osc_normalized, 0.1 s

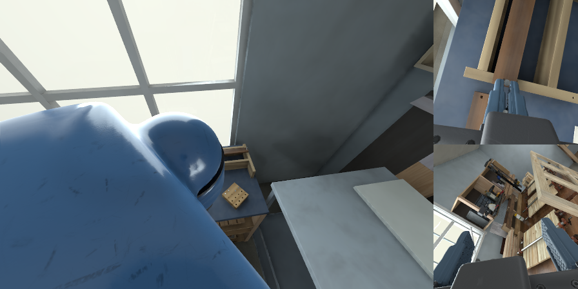R 169 -760 1670, -9 -100 -1, -72 7 -69, 94. L 333 711 997, 50 -14 -86, -28 -96 0, 7. Base. Head 62 46. Camera 68 71 1762, 33 61 -72, 88 -47 0

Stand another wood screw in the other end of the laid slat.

[0.000, 0.000, 0.000, 0.000, 0.000, 0.000, -1.00, 0.006, -0.001, -0.013, 0.000, 0.000, 0.000, 0.83, 0.000, 0.000, 0.000, 0.000, 0.000]
